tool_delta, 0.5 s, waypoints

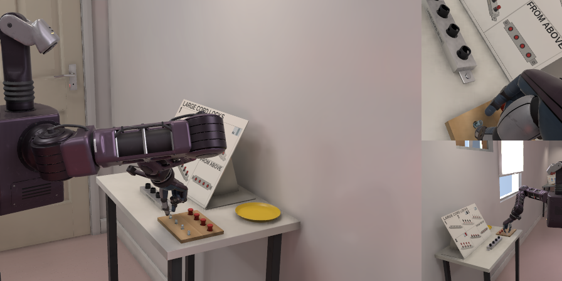R -103 547 1294, 0 100 0, 52 0 85, 7, tips 13 25 105, 13 54 105, 5 36 62, -8 34 56, -18 32 50. Base. Camera 583, 1 25 97, 100 -2 0

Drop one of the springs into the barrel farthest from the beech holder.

R500500512500500500498t500501500i500499500m500500501r500500500l500501499 B500500500
